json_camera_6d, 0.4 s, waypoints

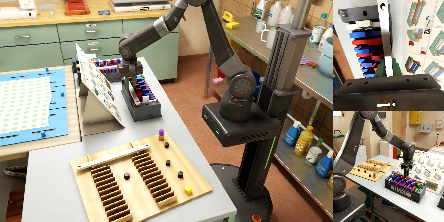R -173 -116 1352, -3 82 57, -94 17 -29, 19. Base. Camera 1630, 3 -82 -57
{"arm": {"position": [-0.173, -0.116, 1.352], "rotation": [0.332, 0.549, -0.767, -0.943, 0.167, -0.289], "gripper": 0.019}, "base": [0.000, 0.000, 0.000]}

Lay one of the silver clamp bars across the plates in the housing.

{"arm": {"position": [-0.173, -0.106, 1.359], "rotation": [0.333, 0.549, -0.767, -0.943, 0.167, -0.289], "gripper": 0.000}, "base": [0.000, 0.000, 0.000]}
